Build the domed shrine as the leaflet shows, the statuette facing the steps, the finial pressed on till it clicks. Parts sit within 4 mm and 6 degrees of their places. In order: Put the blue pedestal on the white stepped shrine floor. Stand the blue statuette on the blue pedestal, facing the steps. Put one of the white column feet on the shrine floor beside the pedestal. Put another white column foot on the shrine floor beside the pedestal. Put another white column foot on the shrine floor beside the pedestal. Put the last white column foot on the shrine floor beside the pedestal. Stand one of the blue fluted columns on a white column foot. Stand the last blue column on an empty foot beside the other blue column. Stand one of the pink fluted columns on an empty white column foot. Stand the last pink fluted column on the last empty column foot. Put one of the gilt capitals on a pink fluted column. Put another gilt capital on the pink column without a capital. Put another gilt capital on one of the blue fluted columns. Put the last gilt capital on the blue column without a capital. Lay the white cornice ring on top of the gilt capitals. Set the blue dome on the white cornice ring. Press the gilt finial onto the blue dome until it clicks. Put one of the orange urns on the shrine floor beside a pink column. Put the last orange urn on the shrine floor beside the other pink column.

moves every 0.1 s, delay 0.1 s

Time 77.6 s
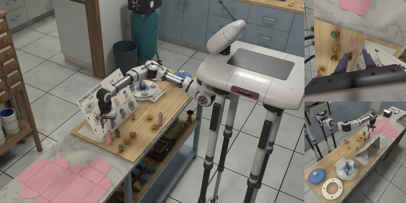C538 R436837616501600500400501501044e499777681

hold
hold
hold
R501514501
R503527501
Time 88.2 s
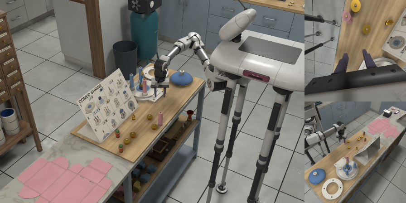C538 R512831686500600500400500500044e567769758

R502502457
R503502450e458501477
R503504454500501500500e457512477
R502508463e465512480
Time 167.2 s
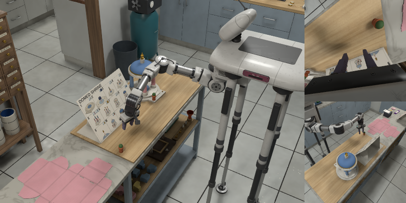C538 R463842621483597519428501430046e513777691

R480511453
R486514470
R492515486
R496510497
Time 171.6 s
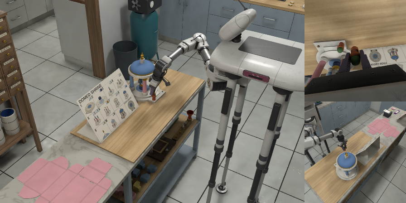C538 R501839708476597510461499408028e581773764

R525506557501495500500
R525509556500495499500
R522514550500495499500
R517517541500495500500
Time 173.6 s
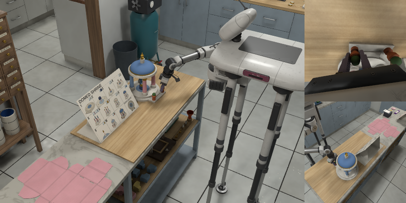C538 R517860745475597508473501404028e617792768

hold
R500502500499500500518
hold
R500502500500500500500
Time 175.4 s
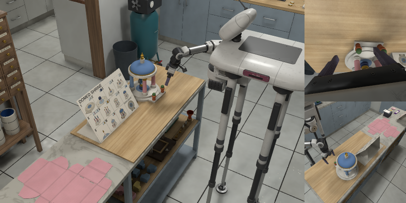C538 R528840745475597507473500404110e630781763

R503498500
hold
hold
hold
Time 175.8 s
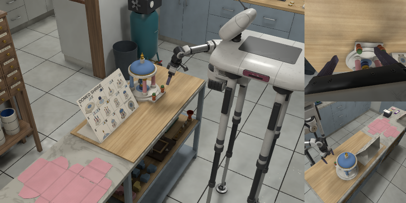C538 R529838745475597507473500404110e632780762

hold
hold
hold
hold
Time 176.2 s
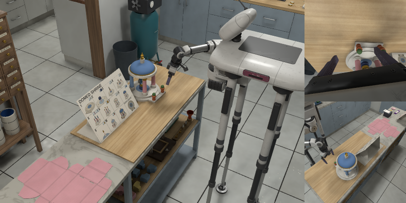C538 R529838745475597507473500404110e632780762

hold
hold
hold
hold
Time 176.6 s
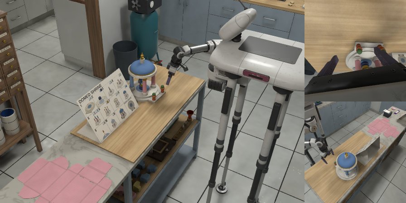C538 R529838745475597507473500404110e632780762

done
